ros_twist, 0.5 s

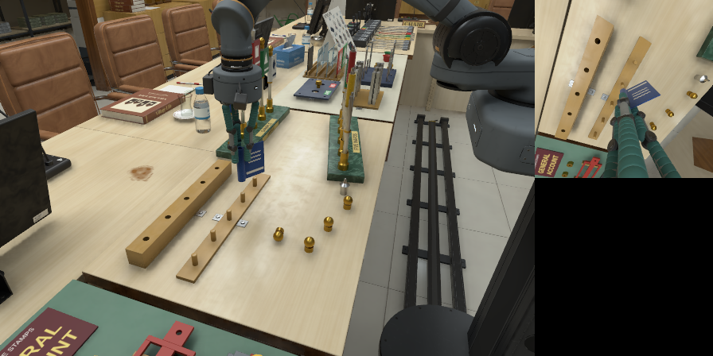R 621 154 139, 0 0 -100, -33 -94 0, 17. Base. Camera 295 844 535, 30 -80 -52, -94 -35 0

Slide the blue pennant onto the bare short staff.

twist: {linear: {x: 0.000, y: 0.000, z: 0.000}, angular: {x: 0.00, y: 0.00, z: 0.00}}
gripper: {position: 0.014}
cmd_vel: {linear: {x: 0.000, y: -0.150}, angular: {z: 0.000}}
